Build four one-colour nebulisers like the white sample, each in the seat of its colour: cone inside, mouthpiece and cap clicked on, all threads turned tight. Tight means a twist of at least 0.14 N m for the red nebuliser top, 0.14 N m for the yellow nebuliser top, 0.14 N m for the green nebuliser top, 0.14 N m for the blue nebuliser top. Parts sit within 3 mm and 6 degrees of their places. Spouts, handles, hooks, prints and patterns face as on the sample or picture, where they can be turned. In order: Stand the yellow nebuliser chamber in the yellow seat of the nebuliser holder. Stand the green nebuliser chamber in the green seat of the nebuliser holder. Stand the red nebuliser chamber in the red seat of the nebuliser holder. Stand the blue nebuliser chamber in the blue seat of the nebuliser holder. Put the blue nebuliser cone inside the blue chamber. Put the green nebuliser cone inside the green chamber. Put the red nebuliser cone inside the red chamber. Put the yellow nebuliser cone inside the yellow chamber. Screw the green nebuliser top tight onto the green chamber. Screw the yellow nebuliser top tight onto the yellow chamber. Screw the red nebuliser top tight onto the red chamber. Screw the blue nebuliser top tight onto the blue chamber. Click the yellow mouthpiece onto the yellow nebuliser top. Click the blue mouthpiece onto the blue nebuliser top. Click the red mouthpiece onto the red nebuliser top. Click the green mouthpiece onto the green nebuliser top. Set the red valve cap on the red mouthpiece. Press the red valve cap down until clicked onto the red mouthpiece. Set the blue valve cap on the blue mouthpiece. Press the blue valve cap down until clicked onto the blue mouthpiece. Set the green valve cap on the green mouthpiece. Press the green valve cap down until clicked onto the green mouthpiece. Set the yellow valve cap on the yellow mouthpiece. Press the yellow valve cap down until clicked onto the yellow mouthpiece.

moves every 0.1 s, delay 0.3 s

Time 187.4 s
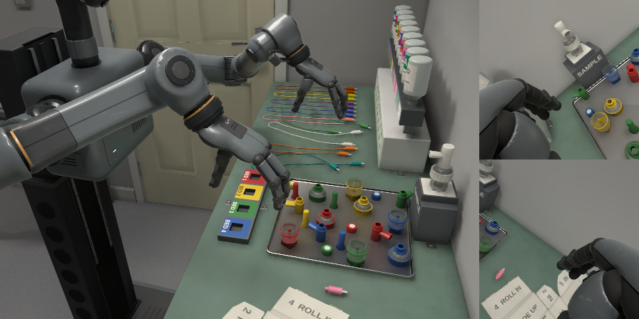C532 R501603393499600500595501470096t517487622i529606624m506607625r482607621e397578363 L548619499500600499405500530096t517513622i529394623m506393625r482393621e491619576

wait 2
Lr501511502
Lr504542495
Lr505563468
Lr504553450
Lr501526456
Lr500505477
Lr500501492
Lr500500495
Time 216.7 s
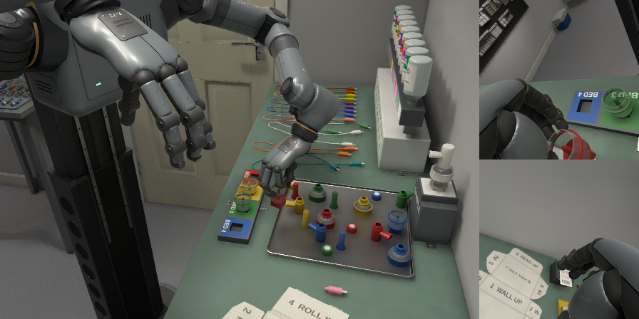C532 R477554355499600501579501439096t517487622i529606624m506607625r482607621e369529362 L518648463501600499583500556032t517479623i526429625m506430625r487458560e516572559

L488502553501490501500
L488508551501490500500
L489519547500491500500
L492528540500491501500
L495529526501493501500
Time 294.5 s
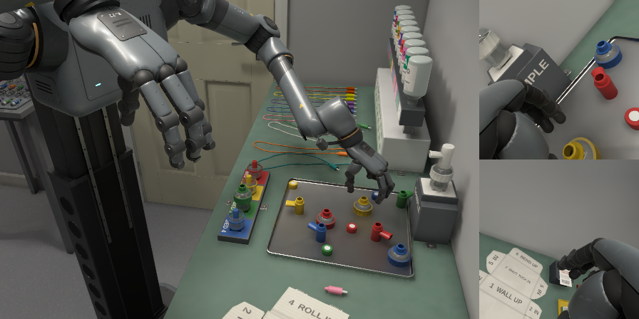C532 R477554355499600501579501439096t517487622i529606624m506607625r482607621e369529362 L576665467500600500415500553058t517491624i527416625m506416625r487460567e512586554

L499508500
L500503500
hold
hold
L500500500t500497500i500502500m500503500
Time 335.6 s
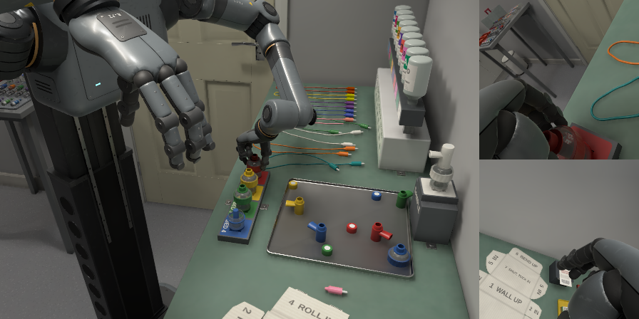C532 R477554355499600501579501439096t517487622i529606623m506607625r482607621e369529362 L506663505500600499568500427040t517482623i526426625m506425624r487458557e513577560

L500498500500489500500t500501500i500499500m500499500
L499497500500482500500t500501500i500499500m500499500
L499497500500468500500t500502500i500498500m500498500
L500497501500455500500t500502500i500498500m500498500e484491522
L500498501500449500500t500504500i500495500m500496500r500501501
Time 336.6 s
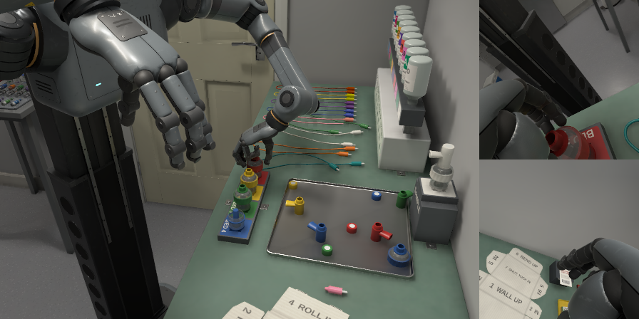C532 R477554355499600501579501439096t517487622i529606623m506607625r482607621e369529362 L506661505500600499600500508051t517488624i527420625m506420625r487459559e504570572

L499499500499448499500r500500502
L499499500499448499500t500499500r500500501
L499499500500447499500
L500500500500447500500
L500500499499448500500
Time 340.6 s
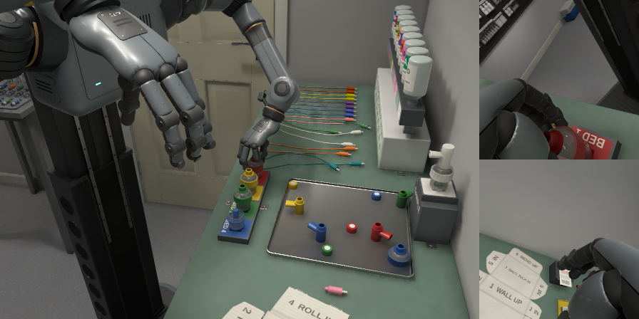C532 R477554355500600500579501439096t517487622i529606624m506607625r482607621e369529362 L506663505501600498581500558039t517483624i526427625m506426625r487458557e495564579

L501501499500550500500
L501501499501538500500
L500501498501525500500
L500501499500519500500
L500501499500519500500
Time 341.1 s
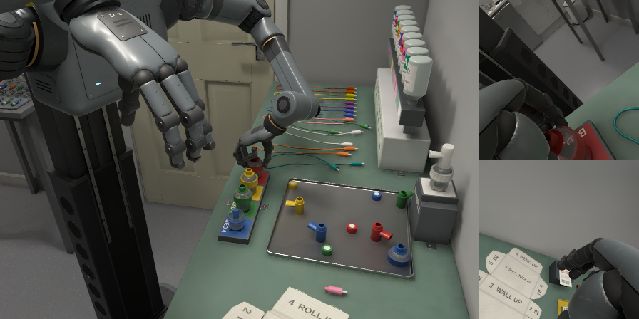C532 R477554355499600500579501439096t517487622i529606623m506607625r482607621e369529362 L506663505500600498592499461039t517483624i526427625m506426625r487458557e509575565

L500501499500519500500
L500501499500518500500
L500501499500511500500t498476494r500499499
hold
L500500500500499500500
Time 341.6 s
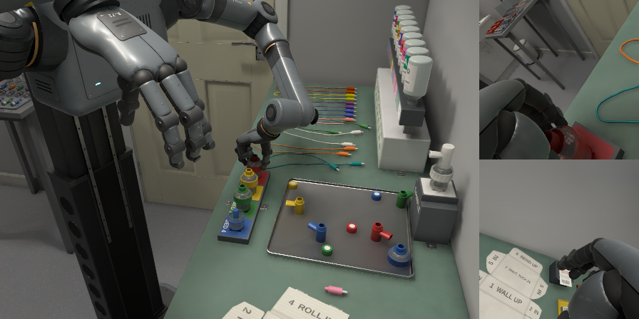C532 R477554355499600501579501439096t517487622i529606623m506607625r482607621e369529362 L506663505500600499572500431039t519482624i526426625m506426625r487458557e512577561

hold
hold
Lt496476494
hold
L500500500t497485497i500508498m500507498
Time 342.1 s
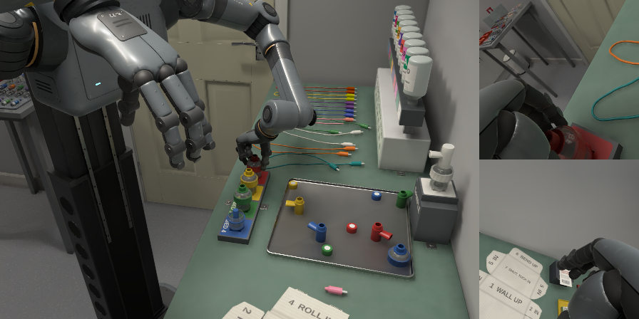C532 R477554355499600501579501439096t517487622i529606623m506607625r482607621e369529362 L506663505500600499569500428039t519482624i526426625m506426625r486457556e512577561

Lt500498500i500501500m500501500
L500499500t500501500i500499500m500499500
L500498500t500501500i500499500m500499500
L500498500t500502500i500498500m500498500
L500497500t500502500i500498500m500498500
L500494500500497500500t499506500i501493500m500493500r500501503
L500486500500491500500t498505500r500502506
L503479497500484500500t498503500r500502507
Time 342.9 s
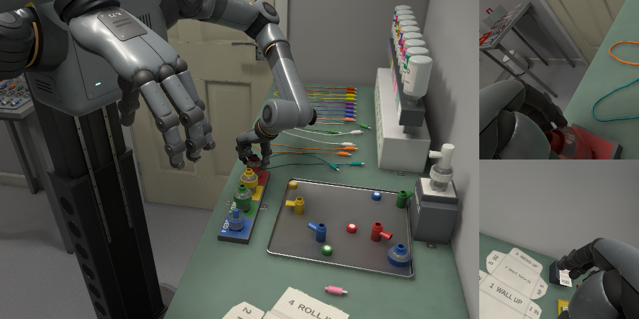C532 R477554355499600501579501439096t517487622i529606623m506607625r482607621e369529362 L506662505500600499569500428045t520485624i526424625m506424625r486457556e513576561

L510475489500476500500i500499500r500502506
L518476479500470500500r500501505
L526482470500466500500t499499500
L531489465500464500500
L533494463500464500500
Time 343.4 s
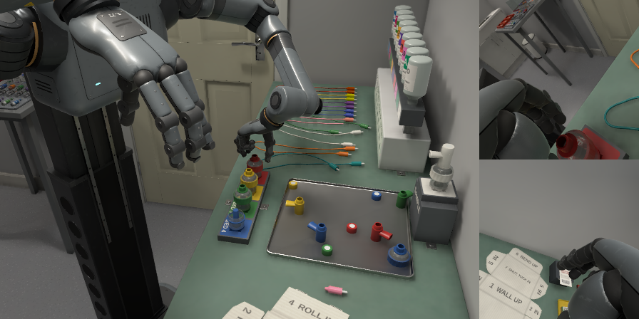C532 R476554355500600501579501439096t517487622i529606623m506607625r482607621e369529362 L509652502500600499587500451056t518490624i527417625m506417625r487460564e513571563

L533496462499464500500
L533498463499464499500
L533500463500464499500
L533502463500463499500
L533503463499463499500
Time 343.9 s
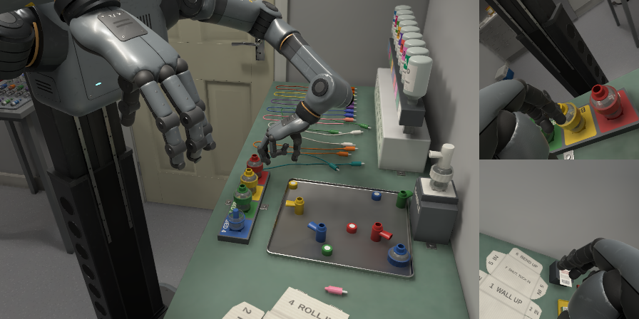C532 R477554355499600501579501439096t517487622i529606623m506607625r482607621e369529362 L527647483499600499598501517055t517489624i527418625m506417625r487460566e515578557

L533503462499464499500
L533504462500464499500
L533505463500464498500e501512484
L532507463500464498500
L532507462500463499500
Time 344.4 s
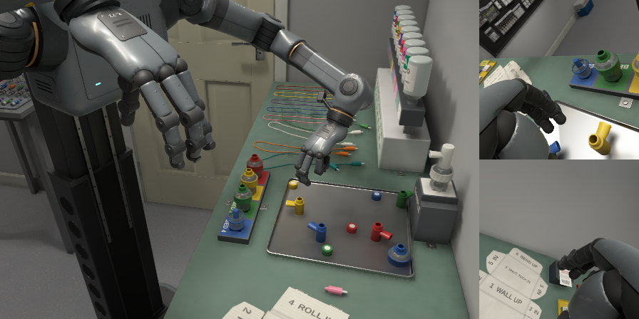C532 R477554355499600501579501439096t517487622i529606623m506607625r482607621e369529362 L544648465499600499569501572055t517489624i527418625m506417625r487460566e516583550

L533508462500463499500
L532509463500464498500
L532510463500463498500
L532511463500463498500
L529511467500468498500
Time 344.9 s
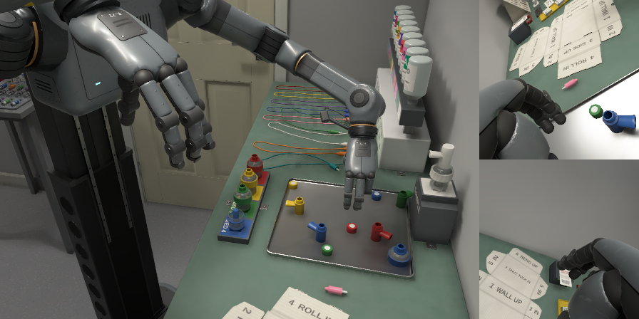C532 R477554355499600501579501439096t517487622i529606623m506607625r482607621e369529362 L565651444499600500500500600055t517489624i527418625m506417625r487460566e520588537

L520509476500477498500
L512507484500485498500e497508481
L509505486499489498500e483527480
L509506488500488499500e473536475
L510509491501487499500e469534470
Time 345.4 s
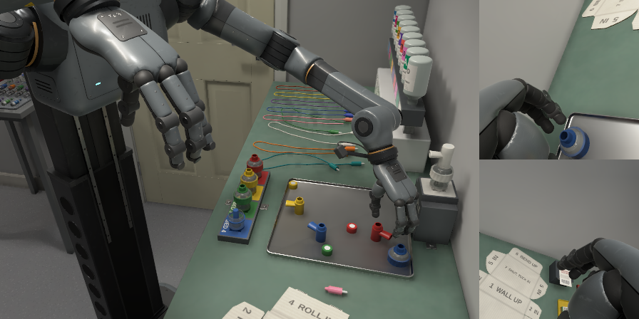C532 R477555355499600501579501439096t517487622i529606623m506607625r482607621e368529362 L579656428499600500449500586055t517489624i527418625m506417625r487460566e524587524

L510512491501486498500e468529466
L507513494501489499500e475519472
L502508498e487508486
L500502501501499499500
hold
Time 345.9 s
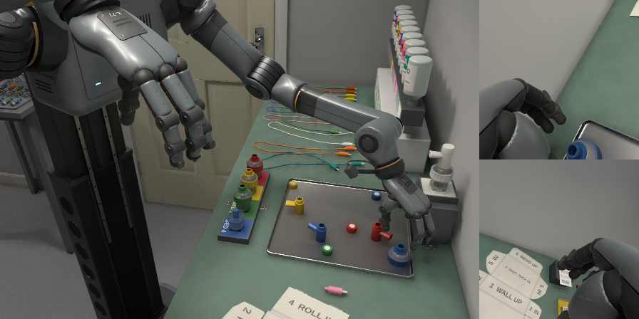C532 R477554355499600501579501439096t517487622i529606623m506607625r482607621e369529362 L585661422500600498428501570055t517489624i527418625m506417625r487460566e509604506

hold
hold
L500510500
L500520500
L500521500
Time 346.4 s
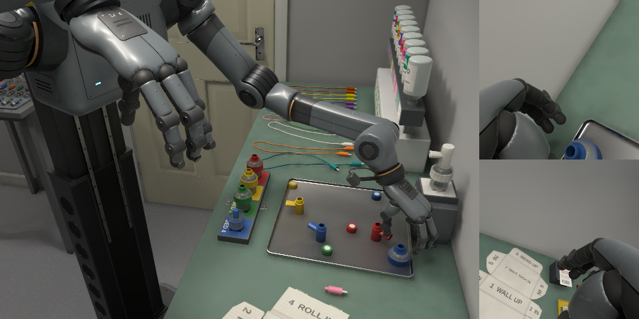C532 R477554355499600501579501439096t517487622i529606623m506607625r482607621e369529362 L585662422500600499427500568055t517489624i527418625m506417625r487460566e508604505

L500517500
L499513500
L499508500
L500503500
hold
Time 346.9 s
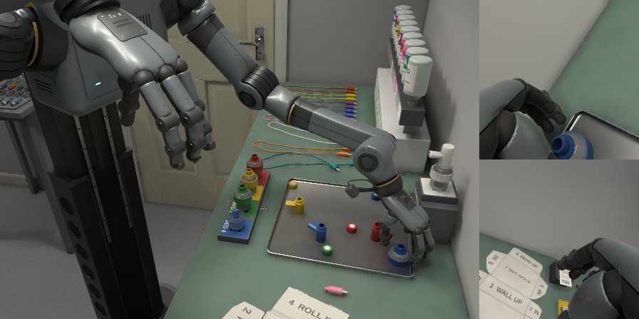C532 R477554355499600501579501439096t517487622i529606623m506607625r482607621e369529362 L585671422500600500427500568055t517489624i527418625m506417625r487460566e508604502

hold
Lt500498500i500503500m500503500
Lt500495500i500505500m500505500
Lm500505500
Lt500496500i500505500m500506500
Lt500496500i499505500m500506500
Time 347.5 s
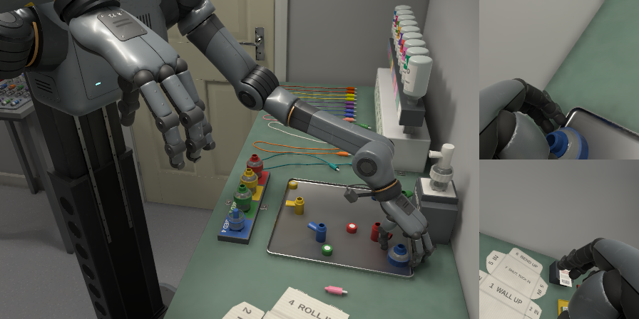C532 R477554355499600501579501439096t517487622i529606623m506607625r482607621e369529362 L585673422500600500427500568053t517488624i527419625m506418625r487460566e508604502

Lt500496500i499506500m500506500
Lt500500499i500501500m500501500
Lt500495499i500502499m500502499
Lt501491499i500503499m500503499r500500498
Lt501488499i500505499m500505498r500500497
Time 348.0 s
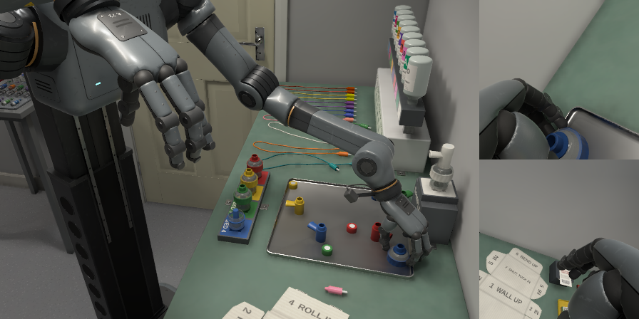C532 R477554355499600501579501439096t517487622i529606623m506607625r482607621e369529362 L585672422500600500427501568043t517485624i526425625m506426625r487460566e508604502

hold
L498500501t501489498i500506499m500506498r500500497
L495500501r500500497
L492500502
L490500503t501489499r500500497
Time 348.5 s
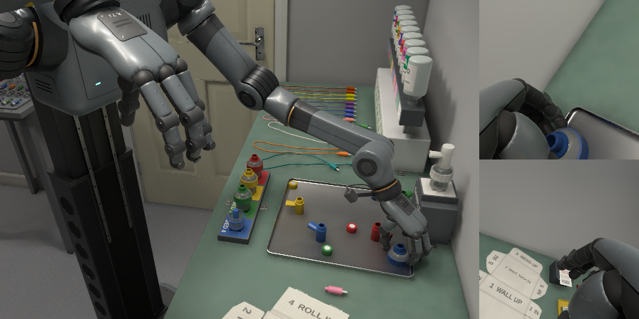C532 R477554355499600501579501439096t517487622i529606623m506607625r482607621e369529362 L585672422500600500427501568041t517483624i526425625m506426624r487460564e508604502

L492500502
L494500502
Lm500505499r500499498
hold
hold
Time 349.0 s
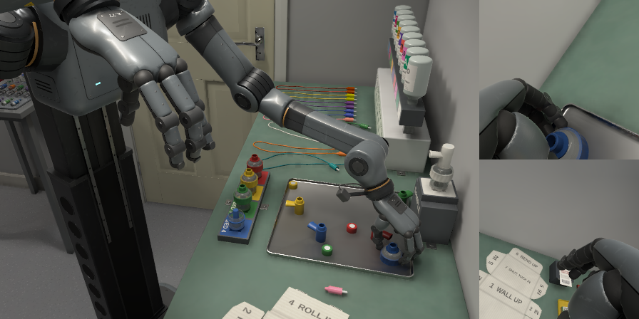C532 R477554355499600501579501439096t517487622i529606623m506607625r482607621e369529362 L581672423500600499427501568041t517483624i526425624m506426624r487460559e505607505

Lt500494500i500503500m500503500
Lt501500500i500501500m500501500r500501501
Lt500501500i500499500m500499500
Lt500501500i500498500m500498500
Lt500502500i500497500m500497500
Lt500503500i500497500m500497500
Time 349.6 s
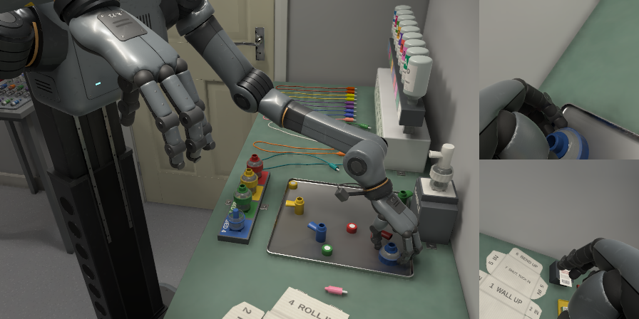C532 R477554355499600501579501439096t517487622i529606624m506607625r482607621e369529362 L580672423500600500427500568042t517484624i526425625m506426625r487459558e505607505

Lt500505500i501495500m500494500r500500503
Lt500503500r500500505
Li500497500m500496500r500500505
Lr500500505
L500501500500499500500i500499500
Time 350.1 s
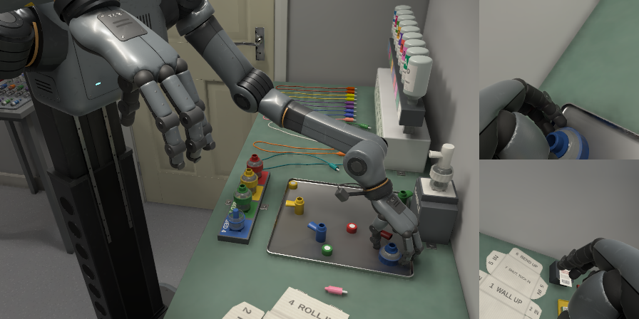C532 R477554355499600501579501439096t517487622i529606623m506607625r482607621e369529362 L580673423500600500427500568050t517488624i526421625m506422625r487460559e505607505

L499503500
L499504500
L500504500
L500502500r500500501
hold
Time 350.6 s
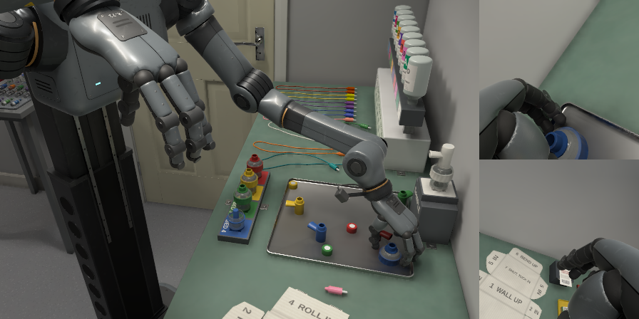C532 R477554355499600501579501439096t517487622i529606623m506607625r482607621e369529362 L580673423500600499426500567055t517489624i527418625m506418625r487460566e505607505

hold
Lt500495500i500505500m500505500
hold
Li500505500m500505500
Lt500496500i500505500m500505500
Lt500496500i500505500m500506500
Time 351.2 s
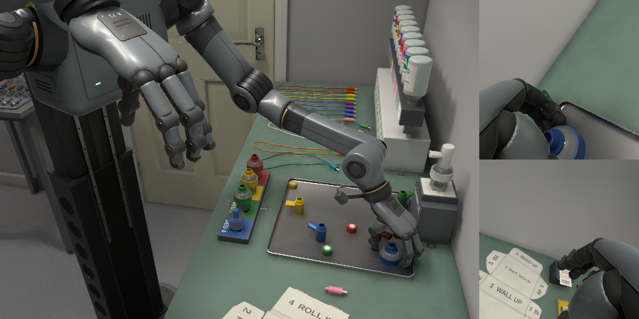C532 R477554355499600501579501439096t517487622i529606623m506607625r482607621e369529362 L580674423500600500426500567053t517489624i527419625m506419625r487460567e505607505

Lt500501500i500505500
Lt500495499i500502500m500502499r500500499
Lt501485498i500505499m500505498r500500498
Lt502475495i499508498m500508497r500500497
Lt502475495i499510498m500510497r500500497
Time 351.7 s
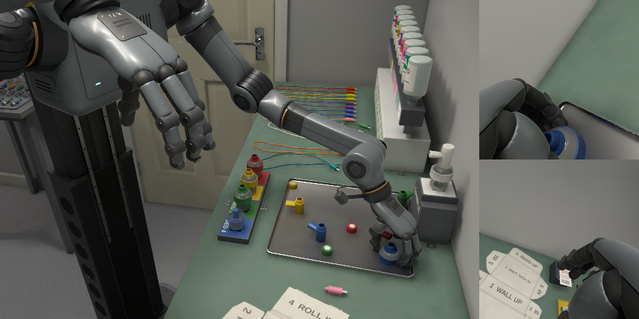C532 R477554355499600501579501439096t517487622i529606623m506607625r482607621e369529362 L580674423500600500426500567043t517485624i526425625m506426625r487460567e505607505

L500499500t502475494i499513497m500512496r500500497
L500497500m500513496r500500497
L498491501r500500497
L494483503500502500500i499513498r500500497
L484478506500504500500e488511516
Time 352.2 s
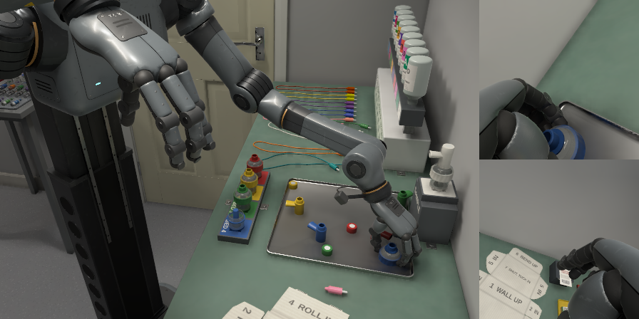C532 R477554355499600501579501439096t517487622i529606623m506607625r482607621e369529362 L580674423500600500426500567040t516482623i526425625m506426625r487460563e505607505

L469478511500505500500r500499497e478517523
L456481515500506500500e472518530
L448483517500508500500e470516533
L445486519500508501500r500499499
L444488519501508501500
